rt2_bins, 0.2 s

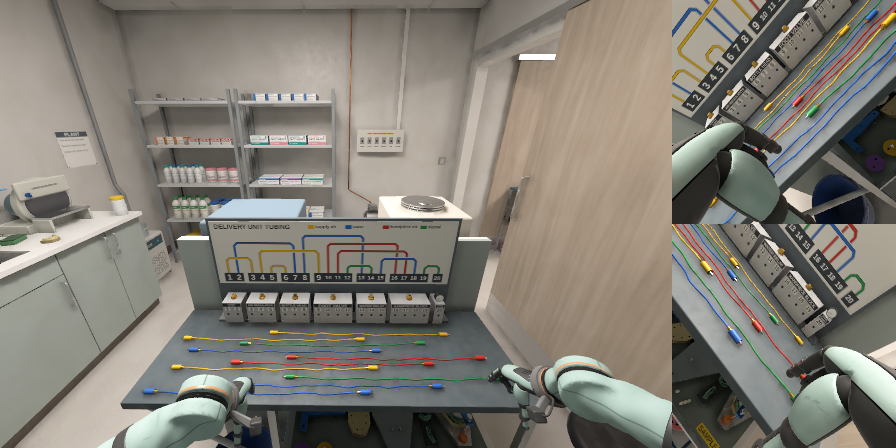R 444 -404 100, 1 0 -100, 99 10 1, 61, tips 13 -10 103, 13 89 104, 6 37 63. L 440 173 99, 0 0 -100, -100 1 0, 61, tips 13 10 103, 13 -89 104, 6 -37 63. Base. Head -2 20. Camera 89 -7 671, 93 -4 -37, -4 -100 0

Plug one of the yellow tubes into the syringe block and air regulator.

0 130 128 127 128 128 128 63 128 128 128 128 128 128 128 128 128 130 128 127 128 128 128 63 128 128 128 128 128 128 128 128 128 161 133 126 128 128
